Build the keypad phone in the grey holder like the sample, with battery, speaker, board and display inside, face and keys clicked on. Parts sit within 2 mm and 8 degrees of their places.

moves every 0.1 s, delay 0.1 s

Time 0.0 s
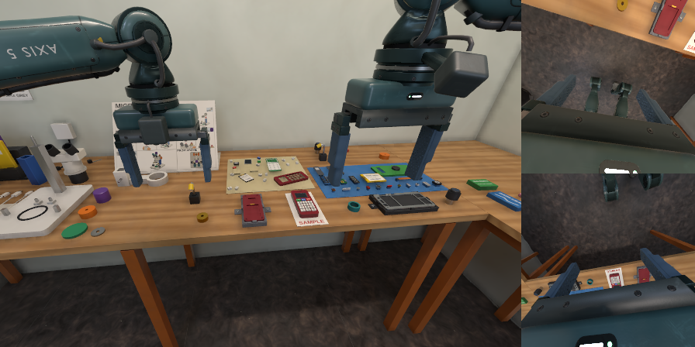C529 R542539317501600500401501486110e605496279 L463549333500600500599500513110e408507283 E492529

hold
B500499501
B501497505
B503494510
B504490515
B505487519
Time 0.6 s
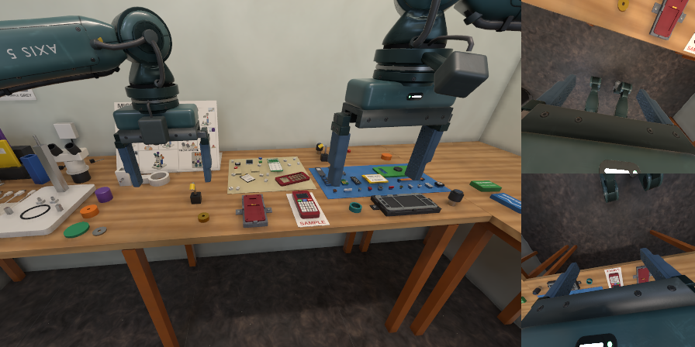C529 R542539317501600500401501486110e605496279 L463549333500600500599500513110e408507283 E492529

B506484523
B507481528
B509478533
B510476537
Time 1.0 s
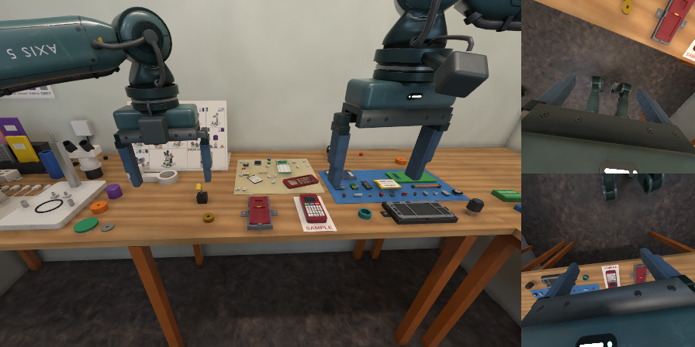C529 R542539317501600500401501486110e605496279 L463549333500600500599500513110e408507283 E492529

B511474540
B512471544
B513469547
B514467550
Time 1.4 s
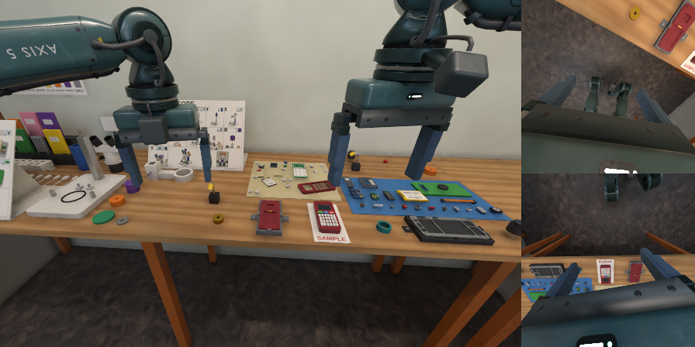C529 R542539317501600500401501486110e606496282 L463549333500600500599500513110e408507282 E492529

B515466553
B515464555
B516463556
B516462558
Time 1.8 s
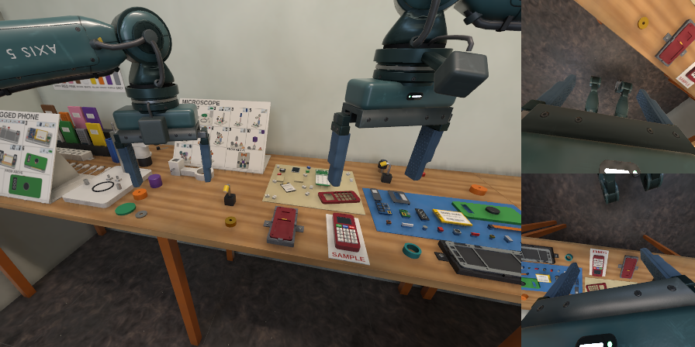C529 R542539317501600500401501486110e605496279 L463549333500600500599500513110e408507283 E492529

B517461559
B517460561
B517461560
B517461560
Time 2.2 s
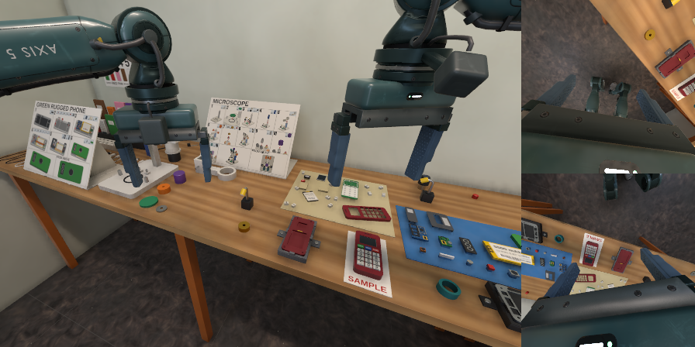C529 R542539317501600500401501486110e605496279 L463549333500600500599500513110e408507283 E492529

B517461559
B517462559
B516463557
B516464556
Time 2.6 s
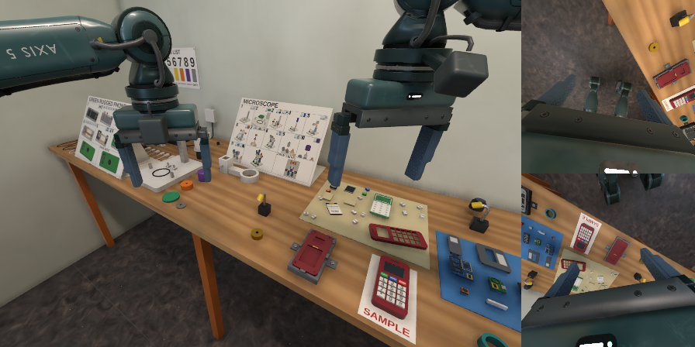C529 R542539317501600500401501486110e606496282 L463549333500600500599500513110e408507282 E492529

B515464554
B514466551
B513468548
B513470545
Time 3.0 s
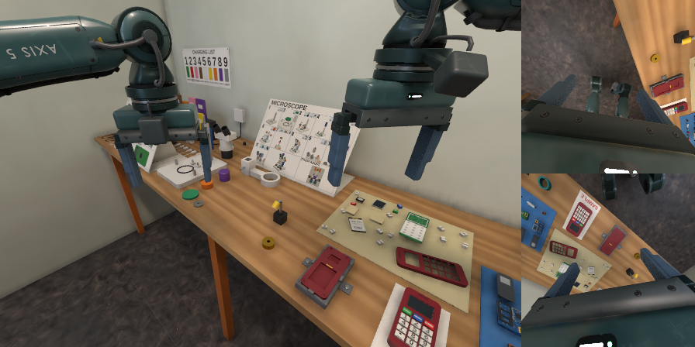C529 R542539317501600500401501486110e605496279 L463549333500600500599500513110e408507283 E492529

B512473542
B510475538
B509477535
B508480530
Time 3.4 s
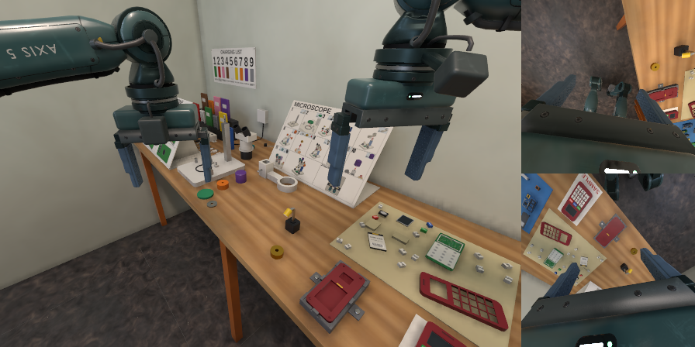C529 R542539317501600500401501486110e606496280 L463549333500600500599500513110e408507282 E492529

B507483526
B505486521
B504489517
B503492512
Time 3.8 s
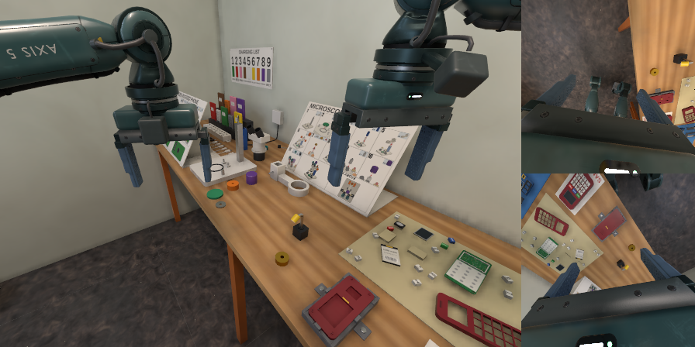C529 R542539317501600500401501486110e605496279 L463549333500600500599500513110e408507282 E492529

B502496507
hold
hold
hold
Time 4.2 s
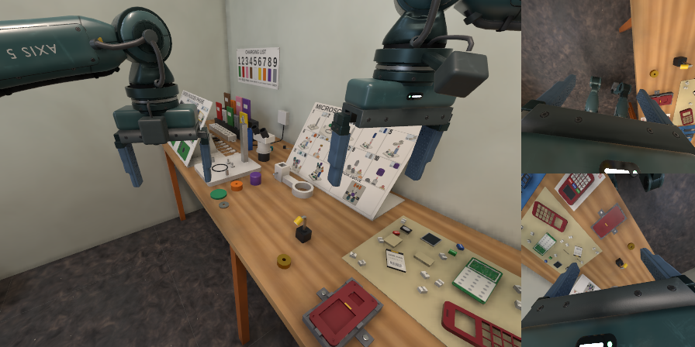C529 R542539317501600500401501486110e605496279 L463549333500600500599500513110e408507283 E492529

hold
R500499500 L500499500
R500494500e500494500 L500494500e500494500
R500486500e500486500 L500486500e500486500
R500479500e500480500 L500479500e500480500
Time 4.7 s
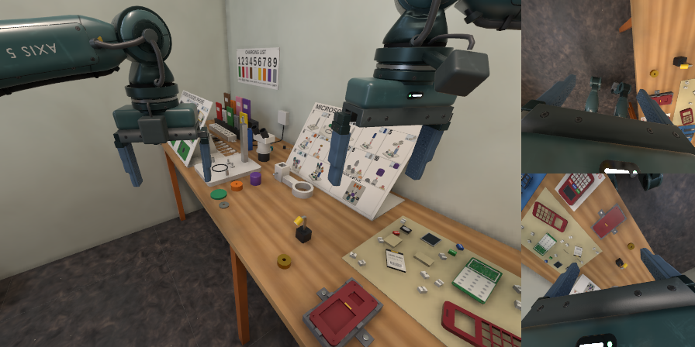C529 R542539317501600500401501486110e605496279 L463549333500600500599500513110e408507283 E492529

R500475500e499478500 L500474500e501477500
R500474500e499477500 L500474500e501477500
R500476500e499477500 L500476500e500477500
R500479500e500478500 L500479500e500478500
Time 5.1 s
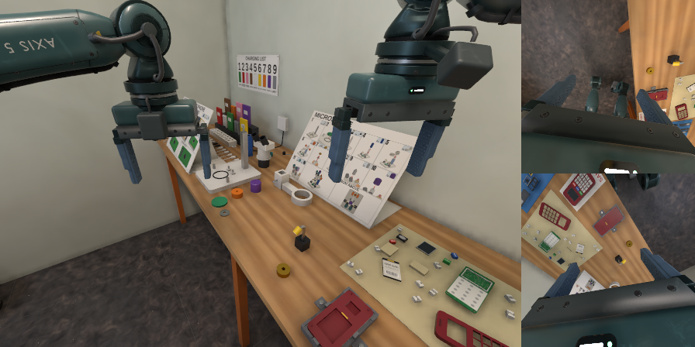C529 R542537317501600500401501486110e605496279 L463547333500600500599500513110e408506283 E492529

R500480500e500479500 L500479500e500479500
R500480500e500479500 L500480500e500479500
R500484500e501480500 L500484500e499481500
R500492500e501487501 L500492500e498488500
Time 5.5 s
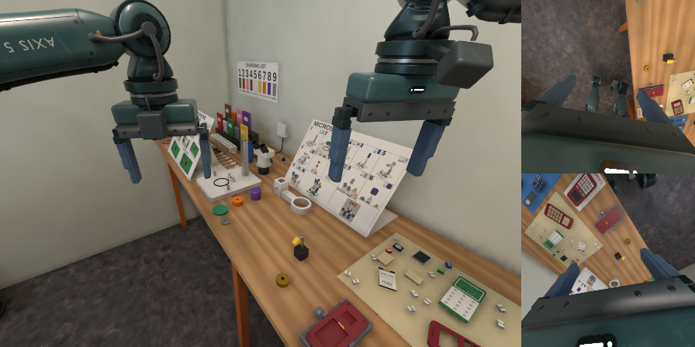C529 R542537317501600500401501486110e605496279 L463547333500600500599500513110e408506283 E492529

R500498500
hold
hold
hold
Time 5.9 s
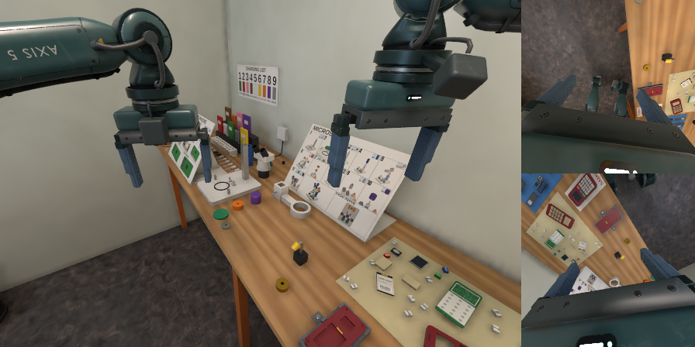C529 R542539317501600500401501486110e605496279 L463549333500600500599500513110e408507283 E492529

hold
E487504
E460511
E425521
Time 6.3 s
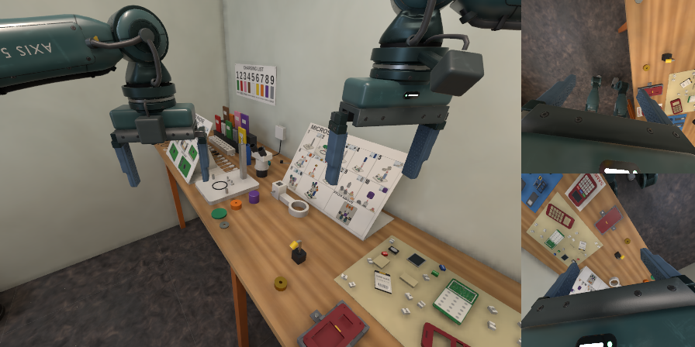C529 R540539318501600500401501484110e604496281 L460549332500600500599500516110e407507281 E491529

E394530
E374536
E369538
E381534
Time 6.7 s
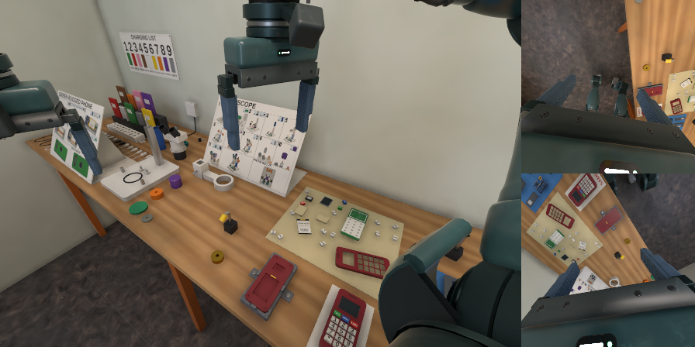C536 R498536327501600500417501444110e571493321 L420546306500600500583500556110e393504237 E466536

E408526
E445516
hold
hold
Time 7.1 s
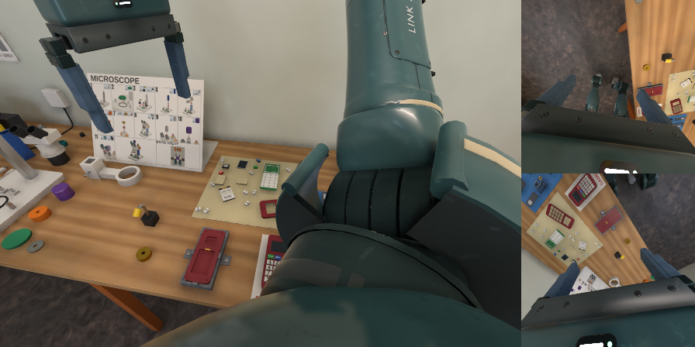C543 R462534320501600501444501417110e533491341 L397544272500600500557500582110e397502198 E444543

hold
hold
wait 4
R499502501499500500500
R497504503498501501500e498508506
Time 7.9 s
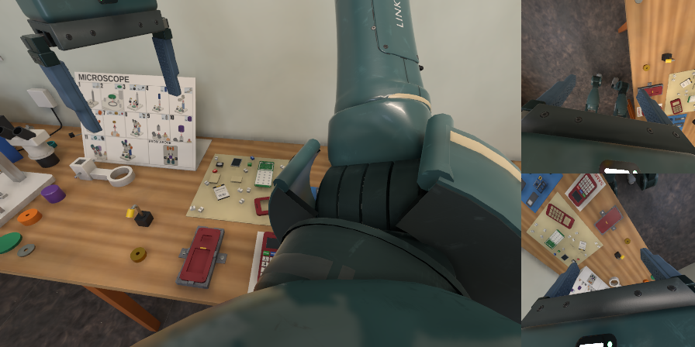C543 R461534319501600501445501416110e531491342 L396544270500600500555500583110e398502196 E443543

R496507505497502501500e497513509
R495509506497502501500e497516511
R495511508496503502500e498518512
R495513510495504502500e499522514
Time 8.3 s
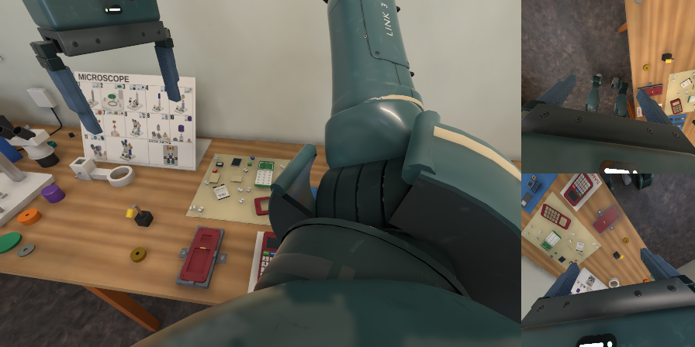C543 R459537321499600496443496418110e530495345 L396544270500600500555500583110e398502196 E443543

R495515512495506502500e500526515
R495517515494507503500e501529514
R496519517494508503500e504530513
R498521520494510502500e507534513
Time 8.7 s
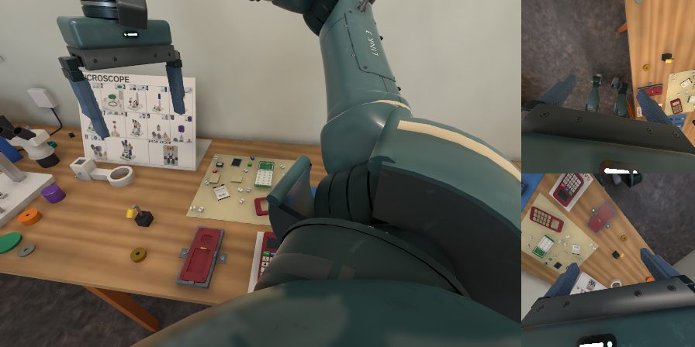C543 R457544327495599488437488424110e530506351 L396544270500600500555500583110e398502196 E443543

R500522523494512502500e508535511
R503525527495514501500e512535509
R506526529496516501500e515534507
R510527531496517500500e519531504
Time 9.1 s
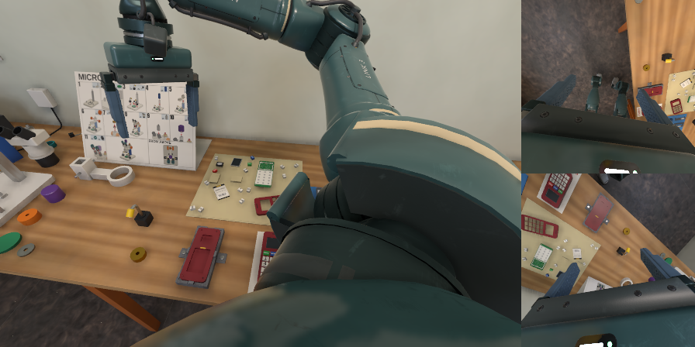C543 R457554337490598482424480438110e533521356 L396544270500600500555500583110e398502196 E443543

R515528533497518499500e522527501
R519529535498518498500e524526499
R523527535500519497500e523523498
R527526534501519496500e524518496
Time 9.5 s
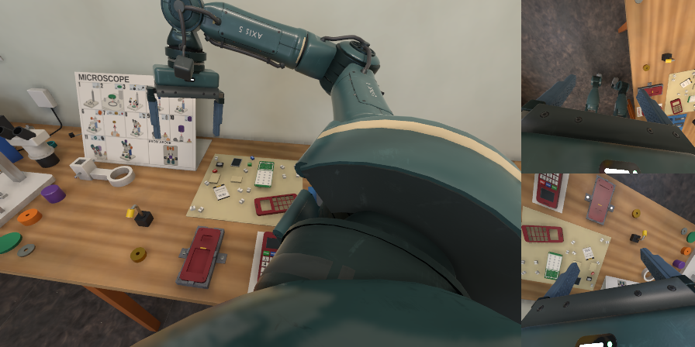C543 R464566351486597481410479461110e542533357 L396544270500600500555500583110e398502196 E443543

R530524533502518495500e525513494 Le500501499
R532522532503518495500e524510493 Le500500500
R532518529503517494500e522506492
R532515527504515494500e520502491
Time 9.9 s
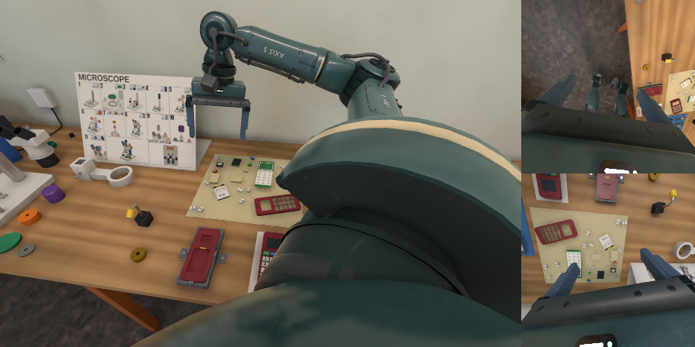C543 R477576365488599488402487486110e553539354 L396544270500600500555500583110e398502196 E443543

R531512524504514494500e518500492
R529509521505512494500e516499492
R526507518504510495500e513498494
R522504515504508496500
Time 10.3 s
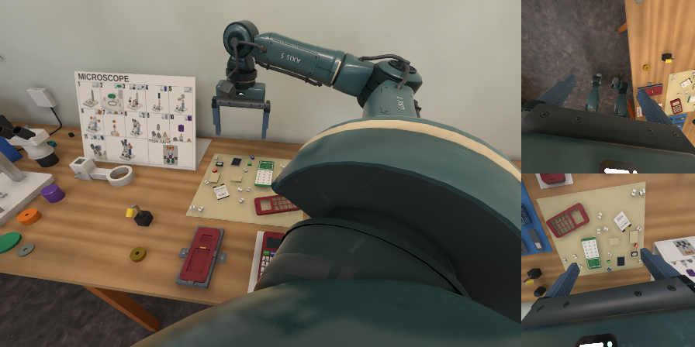C543 R489580375495600495400495505110e560539351 L396543270500600500555500583110e398501196 E443543

R517503512503507496500
R512502507502505497500
R508501505502503498500
hold
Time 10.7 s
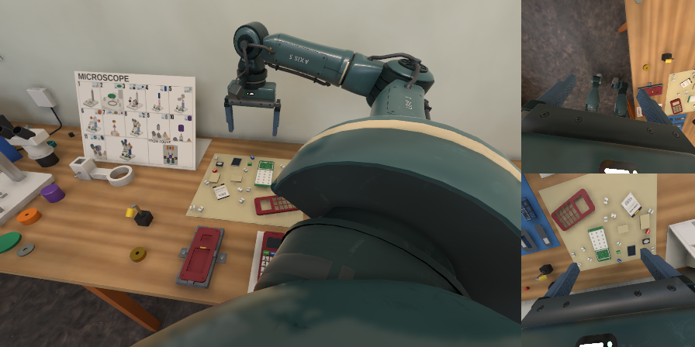C543 R496581379500600499401500514110e564538349 L396543270500600500555500583110e398501196 E443543

hold
hold
hold
R500500500
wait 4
R499502499500499500460
R493510495500495500460
R485520490500490500460
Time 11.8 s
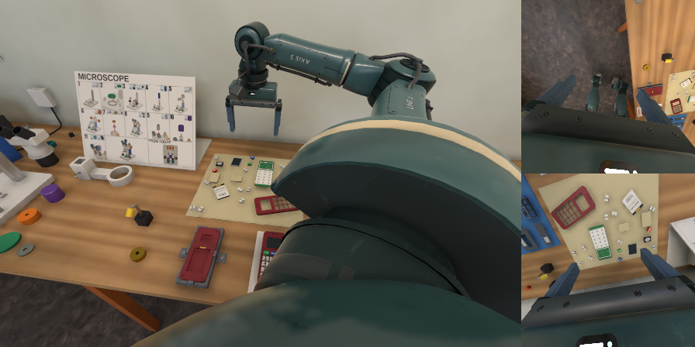C543 R497581379500600500401500514109e565538349 L396543270500600500555500583110e398501196 E443543

R476532485500485499460
R469541482500481499460
R465546479500478500467
R465548478500477500500
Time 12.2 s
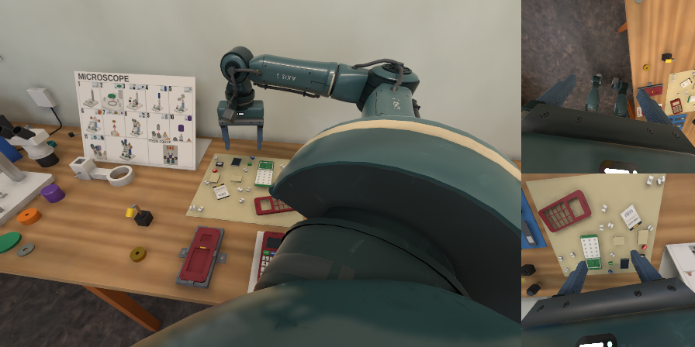C543 R487594373501600500400501493073e559541352 L396543270500600500555500583110e398501196 E443543

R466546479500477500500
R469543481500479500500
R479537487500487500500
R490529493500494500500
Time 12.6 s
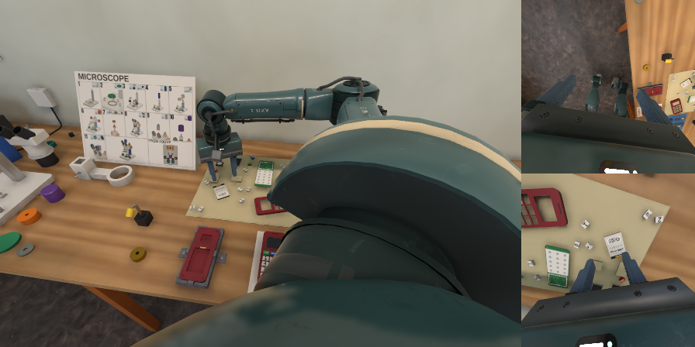C543 R473613365501600500408501461049e547550355 L396543270500600500555500583110e398501196 E443543

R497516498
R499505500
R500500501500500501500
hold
